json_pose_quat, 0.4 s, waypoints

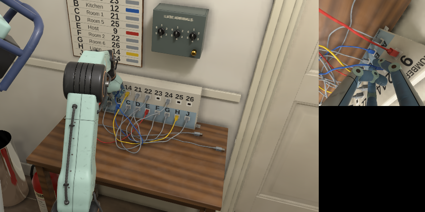R 594 130 140, 42 1 -91, 91 0 42, 16, tips 0 25 111, 10 5 147, -11 6 147. Base. Camera -409 -289 843, 80 17 -57, 24 -97 6
{"arm": {"position": [0.594, 0.130, 0.140], "rotation": [0.149, 0.689, 0.691, 0.158], "gripper": 0.016, "thumb": [0.000, 0.025, 0.111], "index": [0.010, 0.005, 0.147], "middle": [-0.011, 0.006, 0.147]}, "base": [0.000, 0.000, 0.000]}

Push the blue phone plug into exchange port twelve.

{"arm": {"gripper": 0.000, "index": [0.002, 0.004, 0.145], "middle": [0.001, 0.000, 0.144]}, "base": [-0.001, 0.000, 0.000]}
